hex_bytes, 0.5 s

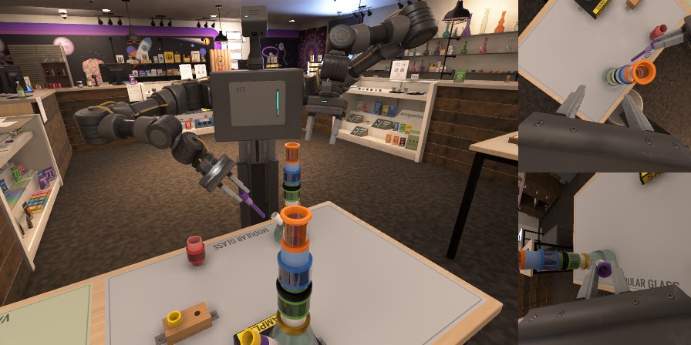R -63 366 723, 73 67 -14, -63 56 -54, 23. L 177 220 792, -21 94 -27, -82 -2 57, 68. Base. Camera 561, -1 38 93, 100 3 0

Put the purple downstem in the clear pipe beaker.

78276C8118718017C9E0A80080080080080080062A800800800
